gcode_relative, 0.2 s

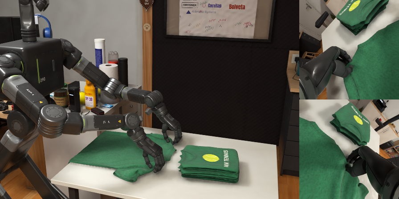R 602 -75 814, -5 0 -100, 100 8 -5, 8, tips 16 40 121, 20 62 124, 4 65 124, -12 65 122, -28 67 110. L 609 181 814, -5 1 -100, -99 9 5, 11, tips 16 -39 121, 21 -63 124, 4 -66 124, -12 -64 122, -28 -66 109. Base. Camera 985 -1253 1531, -30 90 -32, 95 32 0

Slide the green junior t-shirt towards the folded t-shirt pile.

T1 G91 G1 X-1.4 Y0.4 Z-0.4 A0.0 B0.0 C0.0 S0.0
T1 M100 (thumb) 0.5 4.4 -2.1
T1 M100 (index) -0.3 -3.5 -1.2
T1 M100 (middle) 1.0 -3.9 -1.0
T1 M100 (ring) 0.0 -2.9 0.0
T1 M100 (little) 0.0 -1.1 0.0
T2 G91 G1 X-2.2 Y0.2 Z0.7 A0.0 B0.0 C0.0 S0.0
T2 M100 (thumb) 0.5 -8.9 -4.1
T2 M100 (index) -1.0 5.7 -2.0
T2 M100 (middle) 0.0 4.9 -1.1
T2 M100 (ring) 0.0 1.8 0.0
T2 M100 (little) -0.1 1.6 0.0
